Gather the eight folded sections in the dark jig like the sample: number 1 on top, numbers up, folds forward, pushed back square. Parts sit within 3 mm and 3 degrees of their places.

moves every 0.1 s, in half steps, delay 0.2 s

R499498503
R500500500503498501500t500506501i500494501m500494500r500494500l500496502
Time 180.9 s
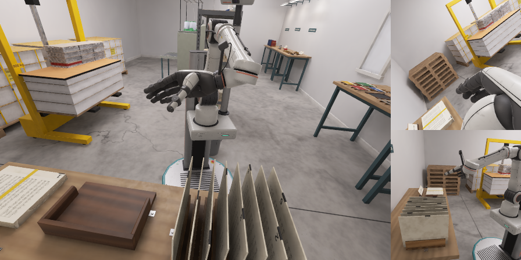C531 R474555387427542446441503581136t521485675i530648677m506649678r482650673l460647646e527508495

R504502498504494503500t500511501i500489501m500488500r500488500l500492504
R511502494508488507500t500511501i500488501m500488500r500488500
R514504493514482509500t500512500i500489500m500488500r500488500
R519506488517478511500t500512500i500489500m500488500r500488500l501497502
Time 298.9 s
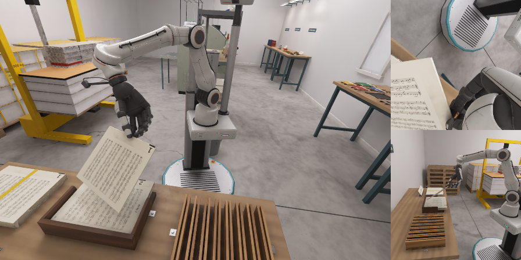C531 R445592387527549418534575556000t522558675i531577678m505573677r482571672l461574655e498514488

R469528523479474511500
R471528522478472509500
R474526520477474508500
R476522519479478507500
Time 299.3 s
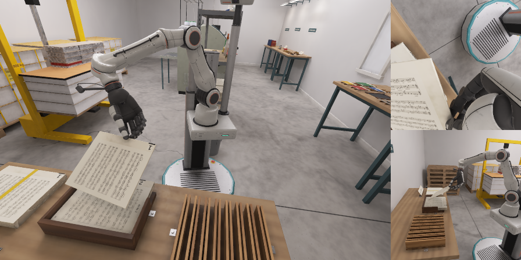C531 R439598392542539418516586548000t522558675i531577678m505573677r482571672l461574655e493516489

R483516516485484506500
R491508509490490503500
R497502504
hold
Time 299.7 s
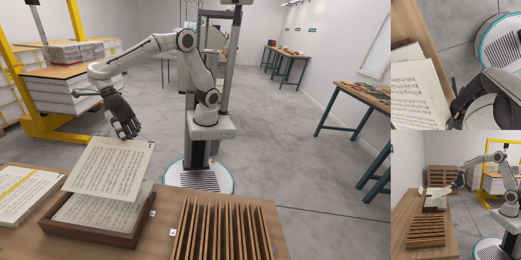C531 R434602396554529421506592538000t522558675i531577678m505573677r482571672l461574655e486519488

R503496501498502501500
hold
hold
Rt499526490
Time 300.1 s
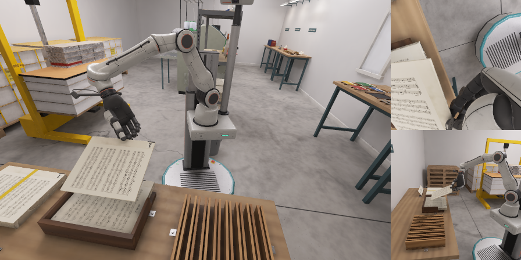C531 R434602396554528421505593537000t522558675i531577678m505573677r482571672l461574655e485519488

hold
R504498498
hold
hold
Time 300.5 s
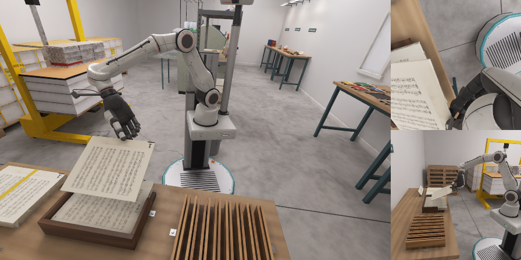C531 R434602396554528421506593537000t522558676i531577678m505573677r482571672l461574655e486519488

R503498501
hold
hold
R501512497499498503500
R499530489
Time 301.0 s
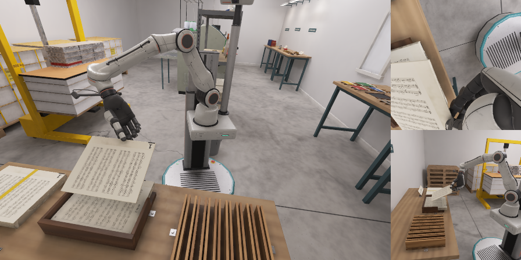C531 R434603396554528421506593537000t522558676i531577678m505573677r482571672l461574655e486519488

R498556483498496505500
R496578484497496506500
R501596497491498505500
R503606510484500504500t498526489i498478491m501493496
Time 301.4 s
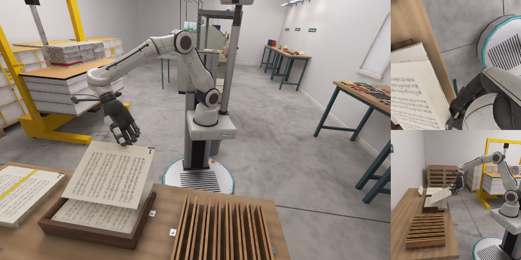C531 R434610394555530422503593537000t522558676i531577678m505573677r482571672l461574655e483521486

R503600514481502503500
R503588510482502505500
R504562503488502504500
R503536501
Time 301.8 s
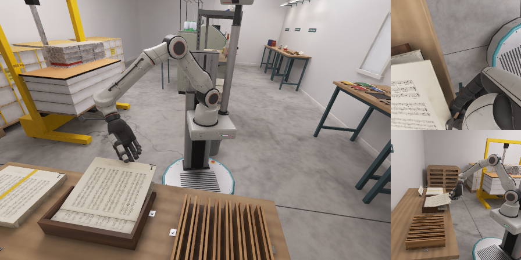C531 R433632394556523420500596527000t522558676i532576678m506573677r482571672l461574655e476527483

R503514501
hold
hold
R500498500
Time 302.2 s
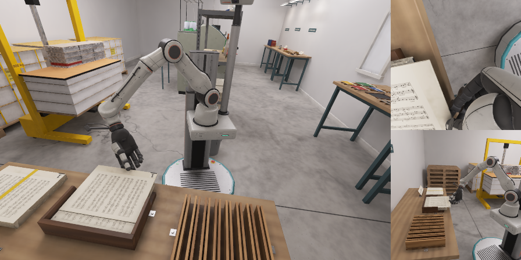C531 R434641394555519419499598522000t522558676i533576678m506574677r482571672l461574655e472531482

Rt499519492i497485493m501494496
R501500502t499507498i498495498m500498499
Rt500499500i500501500m500501500r500501500
R503500501t500498500i500501500m500501500r500502500l500502500
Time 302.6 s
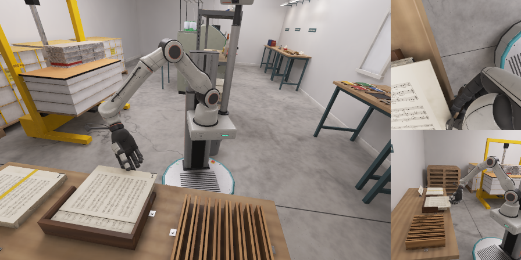C531 R433641394555519419499597523000t522558676i533576678m506574677r482571672l461574655e472531482

R503500501t500498500i501501500m500502500r500503500l500503500
R503502501t500498500i500502500m500503500r500503500l500504500
Rt500494500i500506500m500507500r500507500l500507500
R502500504504504498500t500493500i499506500m500507501r500511500l500509500
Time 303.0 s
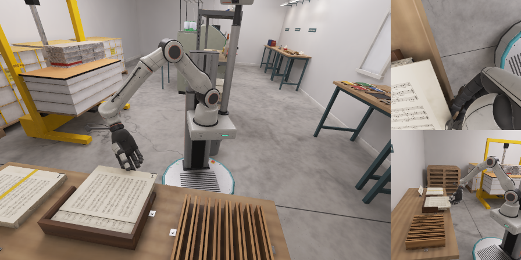C531 R433642394555519419499597522000t522556676i533578678m506575677r482573672l461576655e472531482

R503498510506508495500t499493500i498504500m500506501l500509500
R506496515510512488500t499498501
R507494521513518482500i498500500
R507484517516522478500
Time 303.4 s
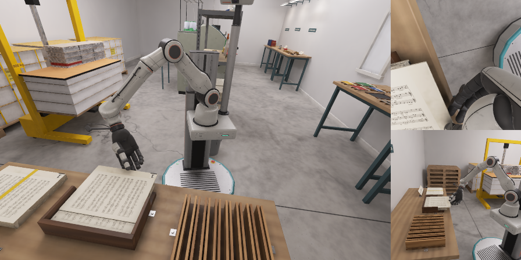C531 R433642394553520417502597525013t522549676i532584678m506582678r482583672l461585655e472530482

R507474510518522479500
R505474502518520479500
R504478495516520478500
R500486479516522478500
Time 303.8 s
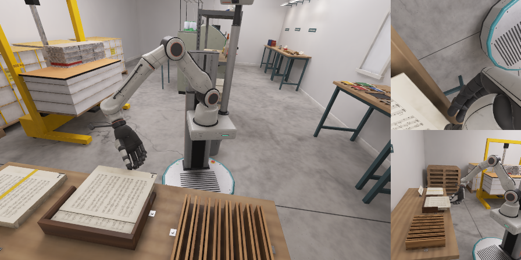C531 R434639398542523412521592534014t521549677i530584678m506584678r482585672l461587655e475527484

R498494462516522478500
R497498456514520479500
R496498459511516483500
R496498466508512489500
